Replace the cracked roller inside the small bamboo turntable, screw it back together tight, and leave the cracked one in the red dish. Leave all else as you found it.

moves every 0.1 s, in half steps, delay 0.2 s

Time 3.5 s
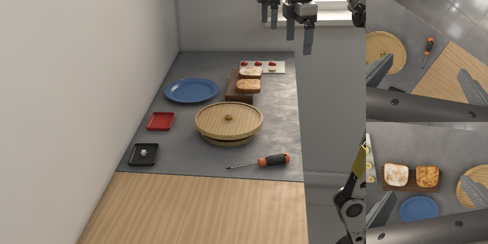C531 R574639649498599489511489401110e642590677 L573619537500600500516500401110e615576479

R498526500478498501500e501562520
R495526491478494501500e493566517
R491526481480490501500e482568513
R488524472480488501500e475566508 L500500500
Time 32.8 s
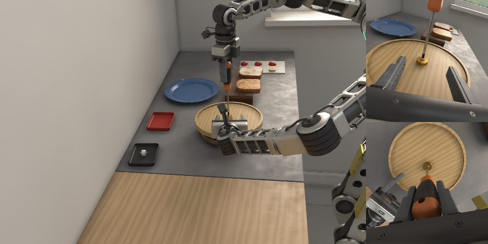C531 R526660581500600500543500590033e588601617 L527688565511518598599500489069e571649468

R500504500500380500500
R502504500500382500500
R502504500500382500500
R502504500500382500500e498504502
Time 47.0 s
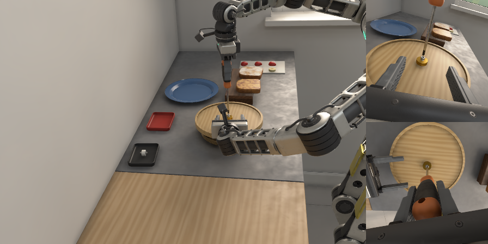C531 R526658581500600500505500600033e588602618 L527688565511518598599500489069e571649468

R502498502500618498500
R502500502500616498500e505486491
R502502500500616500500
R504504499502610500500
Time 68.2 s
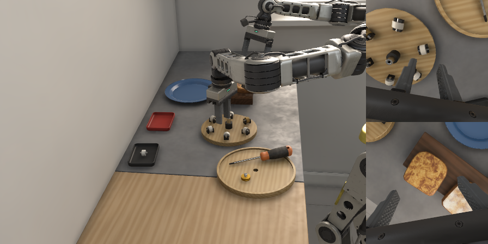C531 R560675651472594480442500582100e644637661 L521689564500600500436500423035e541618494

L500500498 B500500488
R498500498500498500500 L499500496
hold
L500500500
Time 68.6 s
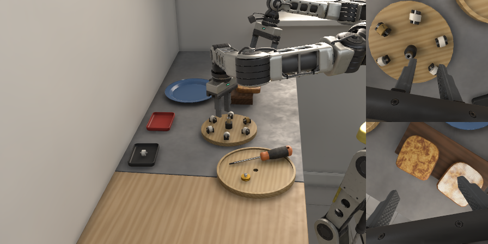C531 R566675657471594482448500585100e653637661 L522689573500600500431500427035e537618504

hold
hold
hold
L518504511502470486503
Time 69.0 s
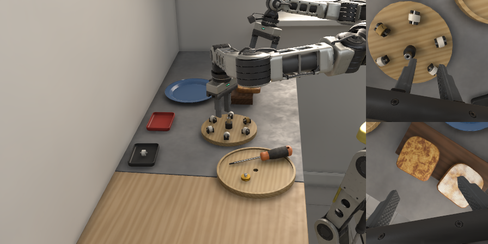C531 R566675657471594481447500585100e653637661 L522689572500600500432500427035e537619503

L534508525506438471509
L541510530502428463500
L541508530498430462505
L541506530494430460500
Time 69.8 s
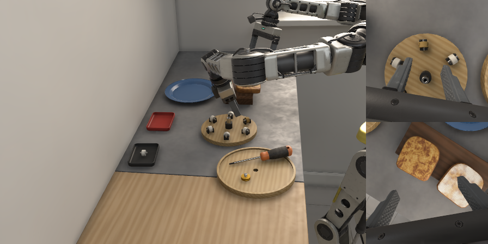C531 R566675657471594482447500585100e653637661 L536692582539591512511508401049e535620509

hold
L500500500
L500500500500500500500
hold
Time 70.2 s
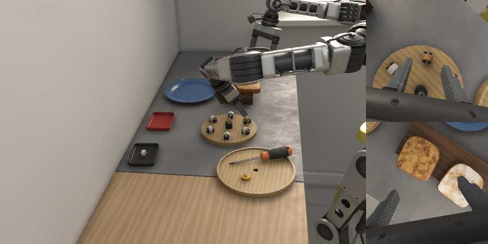C531 R566675657471594482447500585100e653637661 L539695585548587515531500405049e534621512

L502504500500500500488
L513530504
L525554506
L525550506500498500500
L519534505
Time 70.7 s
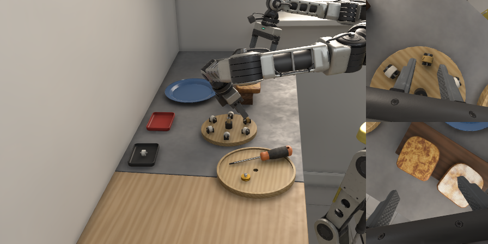C531 R566675657471594482447500585100e653637661 L541699585548587515531500405037e534622513

L510518502
hold
hold
L500498500500500500479
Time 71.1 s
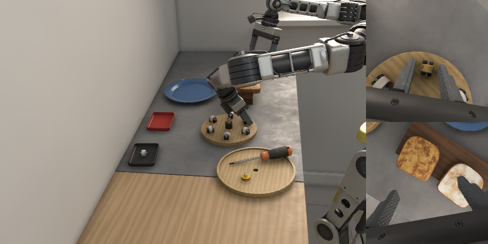C531 R566675657471594482447500585100e653637661 L545706586548587516532500405037e533624515

hold
hold
hold
hold
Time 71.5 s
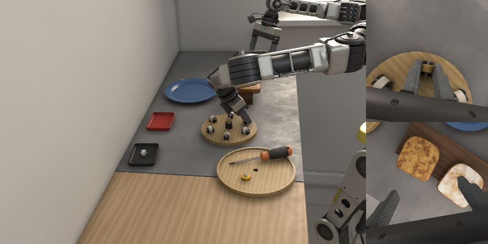C531 R566675657471594482447500585100e653637661 L545705586548587516532500405021e533624515

hold
L498488500
L494472501
L469454507494490503500
L441444513489474508500
L428454517483454511500
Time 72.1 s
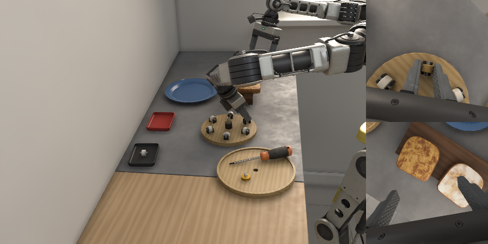C531 R566675657471594481447500585100e653637661 L544701586547587515533499405021e533624514

L426470517478438515500e499476508
L424482518478432515500e498472516
L422484518482428517500
L422486516486426516500
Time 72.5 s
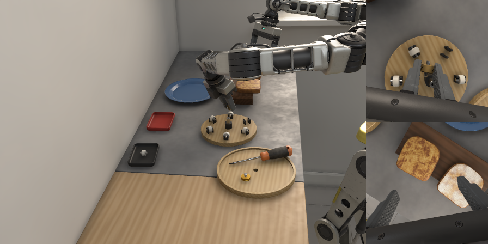C531 R566674657471594482447500585100e653637661 L528692590532593518566492425021e533619515

L422488516490426516500
L422490516494426515500
L422492518500426514500e496500517
L420494518504426514500
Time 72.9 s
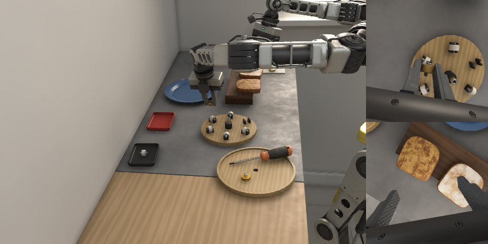C531 R566675657471594482447500585100e653637661 L510689594510597521596497472021e533615519

L420494516508426513500
L422494518512426514500
L422496516516426514500
L422498516520428511500
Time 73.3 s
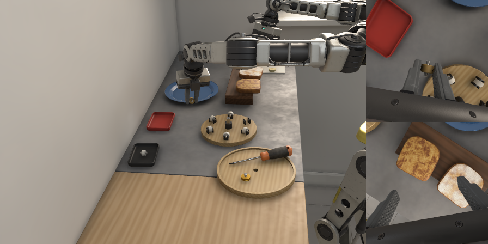C531 R566675657471594482447500585100e653637661 L493688598487596524596506528021e532615523

L420500518524430511500
L420510518524438511500e497524535
L425520515522450509500e498532539
L453516509515472506500e500516526
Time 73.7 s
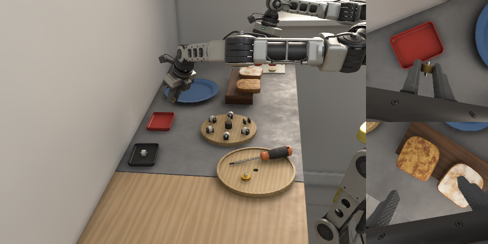C531 R566675657471594482447500585100e653637661 L475688602465590526567505574021e532615529

Le499506508
hold
hold
L497540496
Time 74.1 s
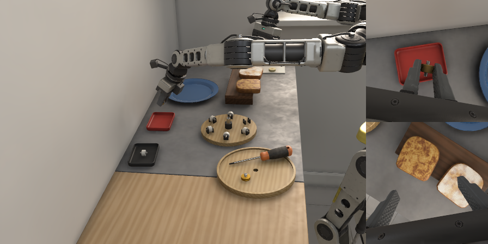C531 R566675657471594482447500585100e653637661 L467690604458587527553500585021e532620535

L495578493
L495582493
L497560496
L500540498
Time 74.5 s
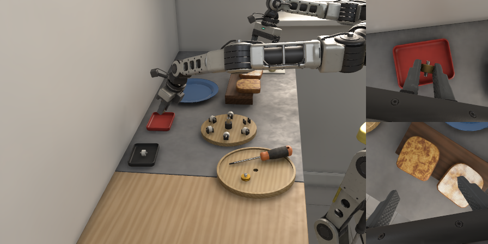C531 R566675657471594482447500585100e653637661 L466701603458587527553500585021e532624536

L500526500
L500514500
L500504500500498500500
hold
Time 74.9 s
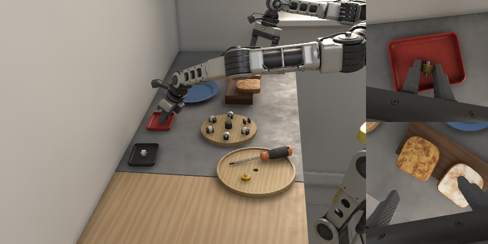C531 R566675657471594482447500585100e653637661 L466709602458587527553500585021e532629539

L500500500
L500500500500500500512
hold
hold
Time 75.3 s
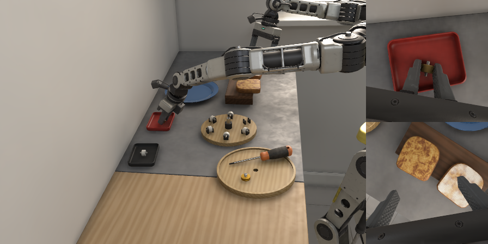C531 R566675657471594482447500585100e653637661 L466709602458587526553500585021e532630540

hold
L500496500
L504470497
L506444487500500500506
L498440450500494500500
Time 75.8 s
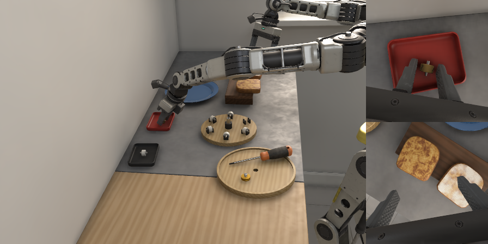C531 R566675657471594481447500585100e653637661 L466709603458587527553500585033e532630539

L486450411498486498514
L479468388498478498500e504476422
L478482380500472498508e510490420
L477492378500470500500e515500423
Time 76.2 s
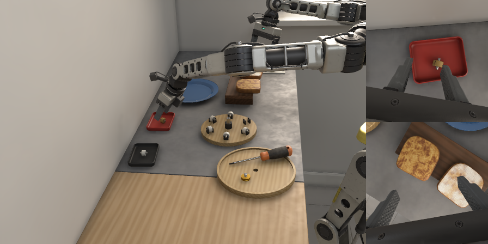C531 R566675657471594481447500585100e653637661 L465697592456587524548500588048e532622527

L477498376500472500500e516502431
L478508380500476500500
L481518392500480500500
L488516433
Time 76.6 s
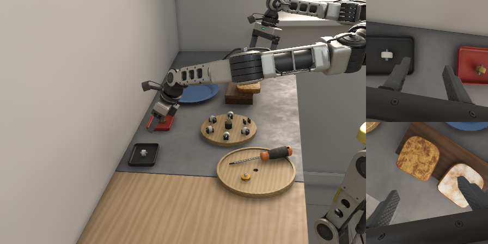C531 R566675657471594481447500585100e653637661 L460695565453587514529500596056e534621510

L495504479
hold
hold
L488524498500492502482
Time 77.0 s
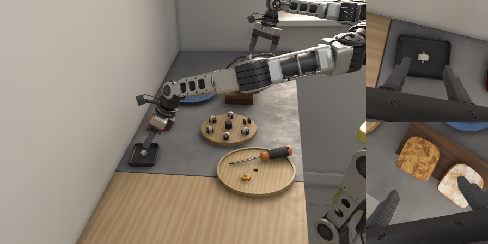C531 R566675657471594482447500585100e653637661 L457697550452587510520500598056e537622503

L477548497500486502500
L476550500500488500500
L480538499500494500500
L486526498
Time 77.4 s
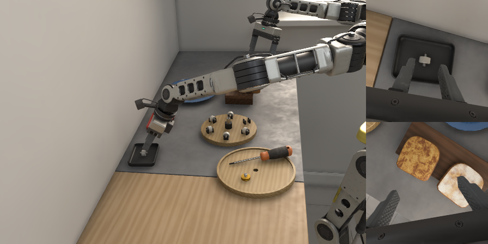C531 R566675657471594482447500585100e653637661 L455702550451587507515500599038e535624508

L490518500
L494510503
L498504500
hold
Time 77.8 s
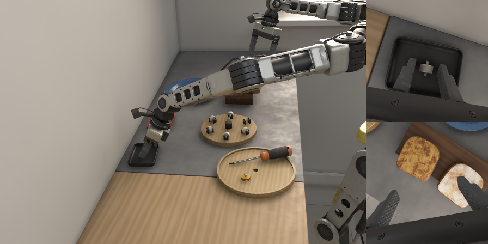C531 R566675657471594482447500585100e653637661 L451709550450587506512500599038e534627514

hold
L500500500500500500478
hold
hold
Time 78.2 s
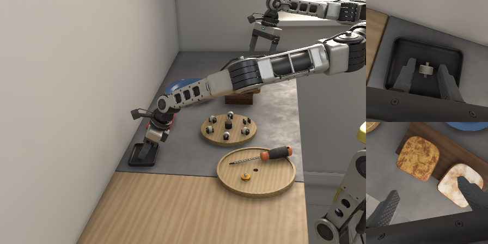C531 R566675657471594482447500585100e653637661 L451709550450587506512500599038e533628514

hold
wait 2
L500486500
L507470503
L539458516500498500500
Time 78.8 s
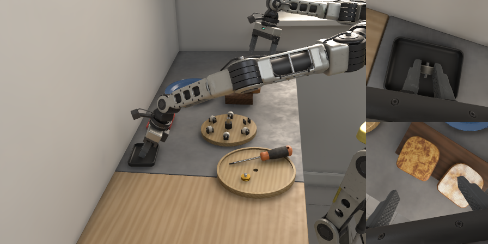C531 R566675657471594481447500585100e653637661 L451709550450587506512500599021e533628514

L576454531500496498500
L597458538500490498500
L605470541500486498500
L606478543500484498500
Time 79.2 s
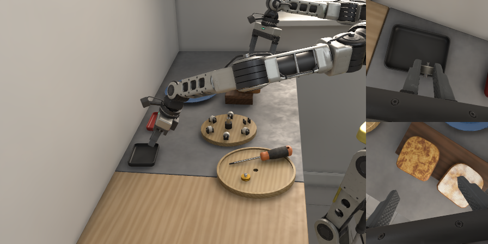C531 R566675657471594481447500585100e653637661 L462700554451587505510500599021e535623507

L608482542500482498500
L610484544500482498500
L610486544500482498500
L608488544500482498500
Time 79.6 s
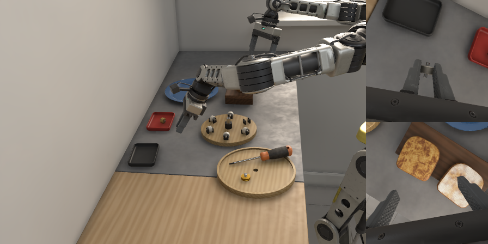C531 R566675657471594481447500585100e653637661 L486695563451587499498500600021e538622501

L608490544500482498500
L610492544498482498500e481486560
L612492544498484500500e481486572
L610494544500484500500e482490584
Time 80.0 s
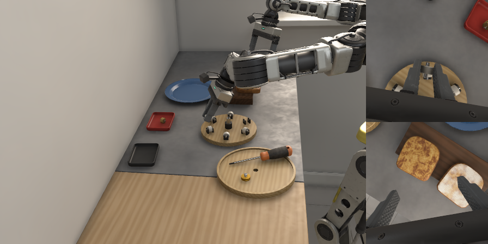C531 R566675657471594482447500585100e653637661 L509692573452587493484500599021e535621507

L610498542500482500500e486492593
L610506542500484500500
L599510540498490500500
L560506525500494498500
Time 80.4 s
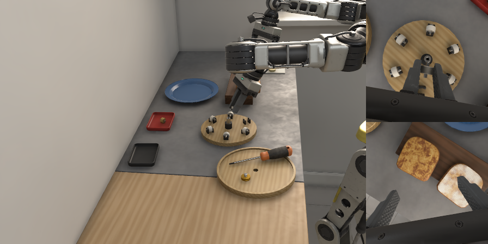C531 R566675657471594482447500585100e653636661 L534691582452587486472500596021e532618525

hold
hold
L500500500500500500500
hold
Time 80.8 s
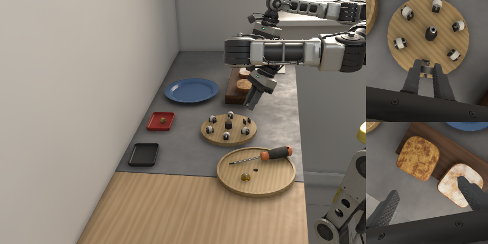C531 R566675657471594482447500585100e653637661 L544692586453587484468500595021e532620539

L500500500
hold
hold
L492528499
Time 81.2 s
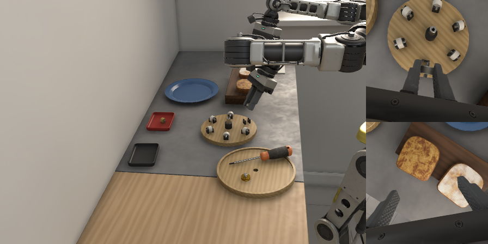C531 R566675657471594482447500585100e653637661 L545692586453587484469500595021e532620539

L485554496
L489554496
L496540499
L498528500
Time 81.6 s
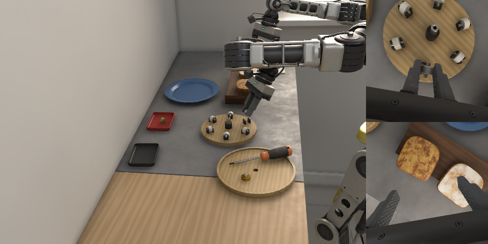C531 R566675657471594482447500585100e653637661 L543699585453587484468500595021e532623539

L500522500
L500512500
hold
hold
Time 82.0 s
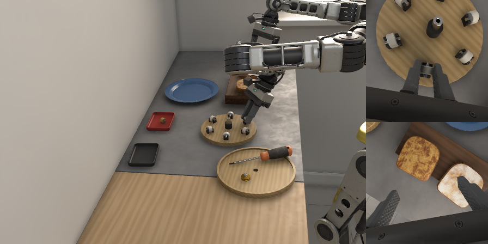C531 R566675657471594482447500585100e653637661 L542705585453587484469500595021e532626540

L500500500500500500512
hold
hold
hold
L500494500
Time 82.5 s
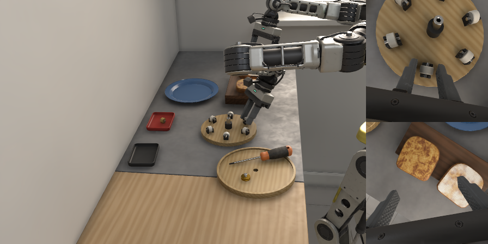C531 R566675657471594482447500585100e653637661 L542705585453587484469500595033e532627540

L500484500e500486502
L502464500500500500511
L504440501
L509426503500500500526
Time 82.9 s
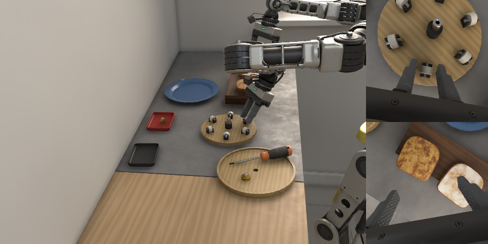C531 R566675657471594482447500585100e653637661 L542703585453587484469500595037e532625540

L511424504
L509442503
L504474501
hold
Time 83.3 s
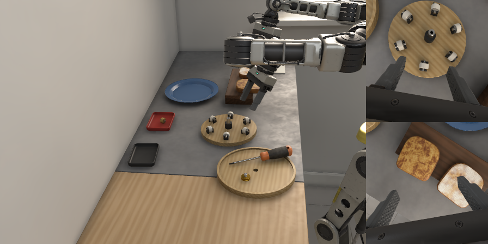C531 R566675657471594481447500585100e653637661 L544687586453587485469500595070e532619537

hold
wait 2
B500500503
L500500500 B500500512
B500500525
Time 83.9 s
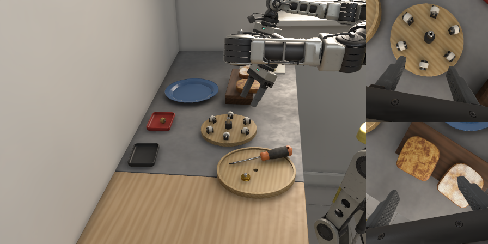C531 R566675657471594482447500585100e653637661 L545686586453587484469500595070e532618537

R498500498 L500500498 B500500538
B500500549
L500500498500498500500 B500500558
R500500498 L500500498 B500500566
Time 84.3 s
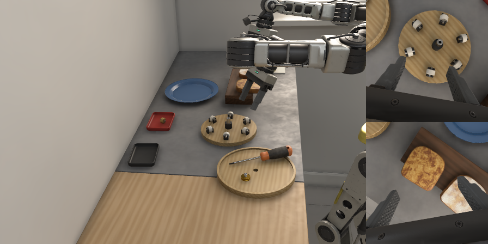C531 R559675650472594479441500581100e645637661 L543686578454587481462500593070e534618529

L500500498 B500500571
R500500498 B500500574
B500500575
L500500500 B500500572
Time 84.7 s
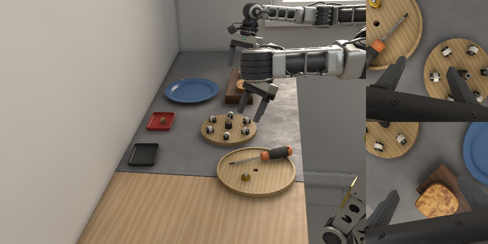C531 R542675629477594474426500568100e625637656 L541686555459587472444500583070e541618505

B500500568
B500500561
B500500552
B500500542
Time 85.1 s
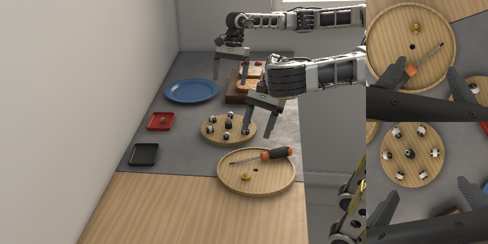C531 R529675602483594470413500550100e603637646 L543686529466587464427500568070e555618480

R500500502 L500500502 B500500530
B500500517
R501500504 L499500504
hold
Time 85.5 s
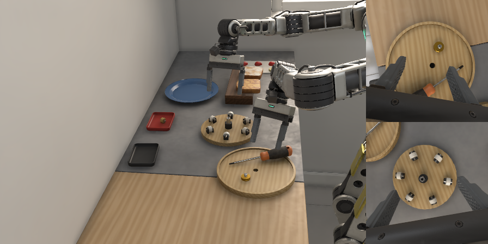C531 R524675584487594468407500538100e592637638 L548686514471587459419500558070e566618467

hold
hold
L500500498500502500500
hold
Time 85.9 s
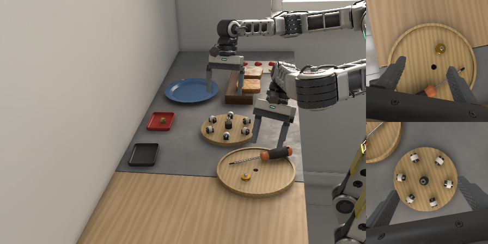C531 R524675583487594468407500537100e591637638 L548686514471587459418500557070e567618467

hold
L497504492494530485500
L494506487489560467497
L493506483486570464500
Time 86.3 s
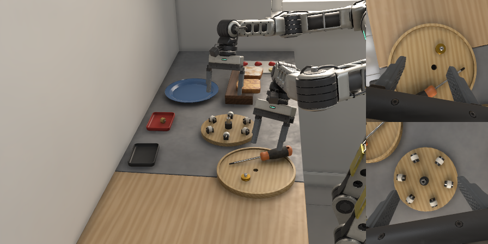C531 R524675583487594468407500537100e591637638 L548686513471587459419500558070e567618467

L493506483487570466500
L493508483489572465500e519488477
R501502496502496502497 L493506483489574467494
R511512480509470507500 L493504483489574469500
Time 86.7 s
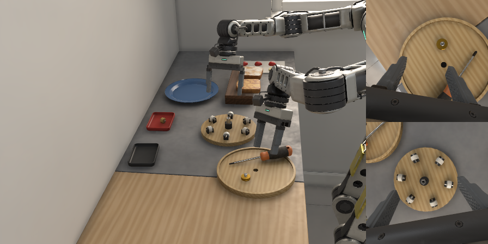C531 R524675583487594468407500537100e591637638 L547687510475590464458523588067e571617461

R522522460516444514485 L493506483491574469496
R527526451521432515500 L493506483491576469500
R529526449520430513486 L493504483492576471496
R529524451520430511500 L493504483494576473500
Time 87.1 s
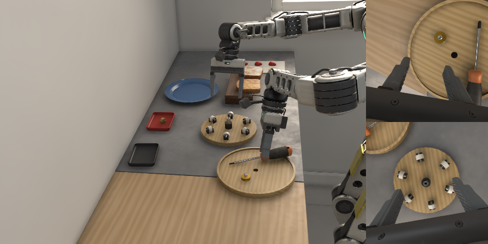C531 R526677579489595471401493516082e590637636 L545688506479593470517534592057e575616456

R529524451518430511485 L493504483494576475497e519494481
R529522449518430509500 L493504483494578477500
R527524449517428505486 L494504485494578477496
R527524451517428504500 L493506483496578476500
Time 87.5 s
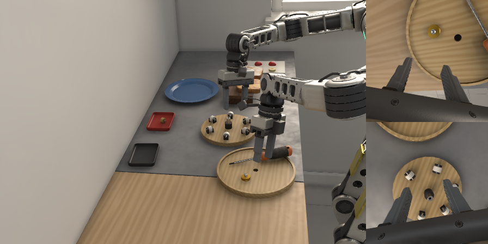C531 R532683568493598481409486461053e588637628 L544689502483596476571529564050e579615452

R529526451515428504500 L493504483497578478496
R527526451514428502500 L493504483497578480500
R527530453514430500500 L494504485499580482496e516500487
R525544454512440498500 L493506483499580482500e513500490
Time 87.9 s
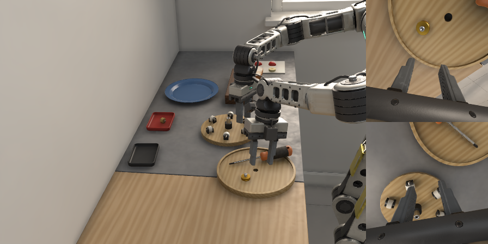C531 R538688557497600491443491418039e586636617 L542690499487597482598515512042e583616448

R524552458508454497497 L493506483500580484500e511500492
R514534474504474499500 L495508483502580484500
R505512491 L494506485502580486500
R500500500500500500500 L494506485504580487500
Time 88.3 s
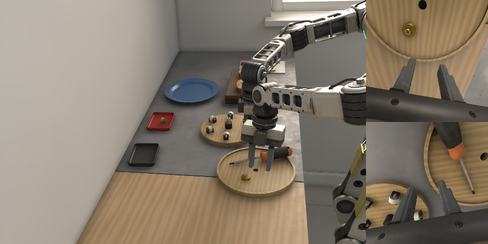C531 R544697546500600499485499401036e587638604 L541692495491599488589502454038e586616446

L494508485504580489497
L494508485505580491500
L494512485505580491500
L493524483505574493500
